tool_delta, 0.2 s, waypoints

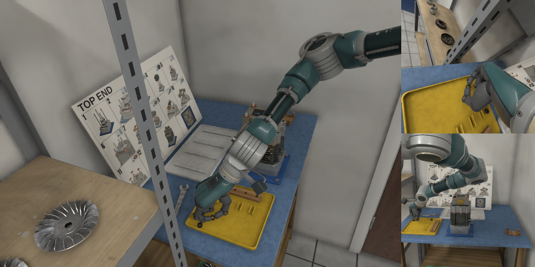R -33 618 491, -4 100 -1, -96 -4 -29, 2, tips 17 34 106, 18 58 108, 7 44 68, -10 41 61, -21 40 55. Base. Camera 1443, -6 57 82, 99 10 0

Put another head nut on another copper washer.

R483483468500502473498t500502499i500498498m500501500r500499501l500500500 B500500500
